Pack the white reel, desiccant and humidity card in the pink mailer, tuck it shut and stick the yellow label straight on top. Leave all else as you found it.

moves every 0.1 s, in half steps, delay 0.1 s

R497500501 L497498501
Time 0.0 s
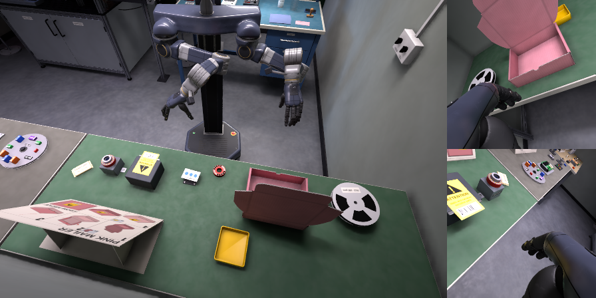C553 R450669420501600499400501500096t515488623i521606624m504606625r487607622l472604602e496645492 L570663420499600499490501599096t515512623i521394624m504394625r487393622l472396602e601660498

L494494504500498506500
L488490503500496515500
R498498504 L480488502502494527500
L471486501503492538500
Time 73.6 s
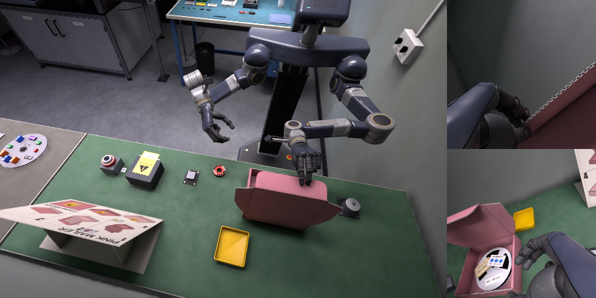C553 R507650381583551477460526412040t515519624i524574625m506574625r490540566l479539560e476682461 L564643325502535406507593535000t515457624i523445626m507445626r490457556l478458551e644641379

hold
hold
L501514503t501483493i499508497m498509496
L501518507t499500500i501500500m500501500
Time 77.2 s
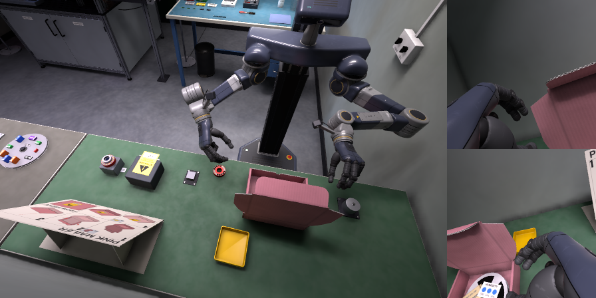C553 R505649354576559473458514411040t515519624i524574625m506574625r490540566l479539560e477673445 L597650328468569435490566575040t515481624i523426625m506426625r490460566l479461560e689646396

R497496451496500505500 L530486476529510523500e529496523
R499496452495502507500 L523490471527512522500
R499496452495502507500 L517492464527512522500
R499496452495500507500 L511494459530510521500
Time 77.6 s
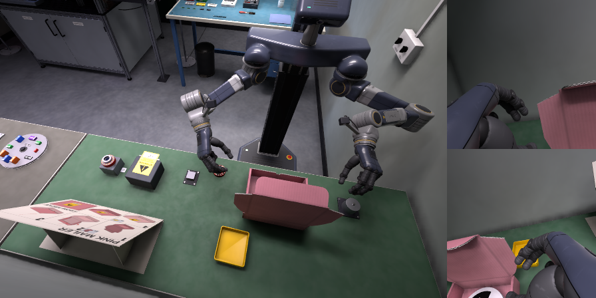C553 R504648343574561471457509410040t515519624i524574625m506574625r490540566l479539560e479669438 L603648323452575454487546588040t515481624i523426625m506426625r490460566l479461560e694645400

R497494451495500507500 L503496456530510521500
R497496451495502507500 L497496455527512522500
R498496454495502507500 L498498454527512522500
R499496461496500505500e510476476 L498498454527510522500
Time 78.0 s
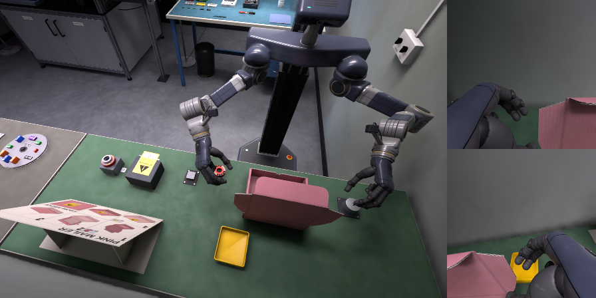C553 R503647332571563469457504410040t515519624i524574625m506574625r490540566l479539560e482664432 L602647313436573475490524597040t515481624i523426625m506426625r490460566l479461560e690646396

R499494467496500505500 L500500454528510521500
R498496473 L499500461525510519500
R500496480497502503500 L497500471518508514500
R499498491 L498500484509504508500
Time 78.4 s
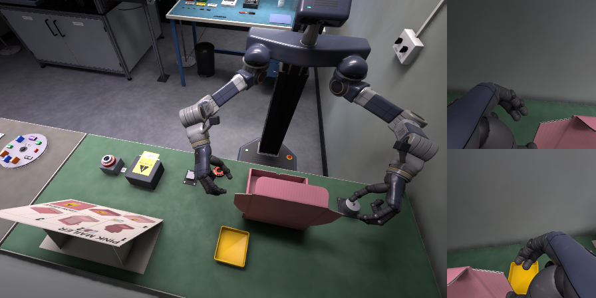C553 R503647324569564468457501410040t515519624i524574625m506574625r490540566l479539560e484661428 L602647304425566495495503600040t515481624i523426625m506426625r490460566l479461560e682648390

L501498498503500503500
hold
hold
hold
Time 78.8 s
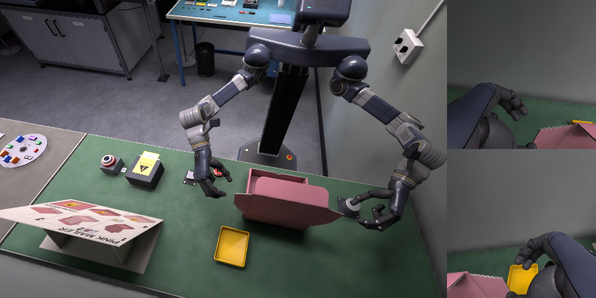C553 R503647323569565467456500410040t515519624i524574625m506574625r490540566l479539560e484661428 L602647303423564497496500600040t515481624i523426625m506426625r490460566l479461560e681649390

hold
L497498501
Le495492496
L498500504
hold
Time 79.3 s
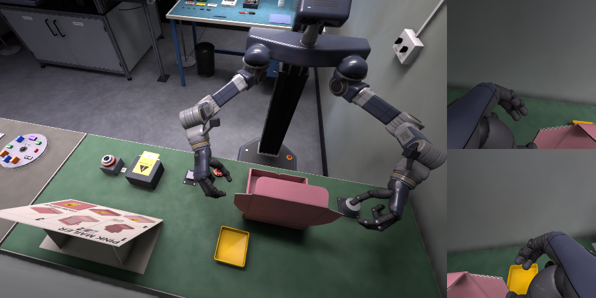C553 R503647323569565467456500410040t515519624i524574625m506574625r490540566l479539560e484661428 L601647303423564497496500600040t515481624i523426625m506426625r490460566l479461560e681648390

hold
hold
R516510498t500505500i500495500m500495500 L487510505t500495500i500505500m500505500
R528520495 L472520505
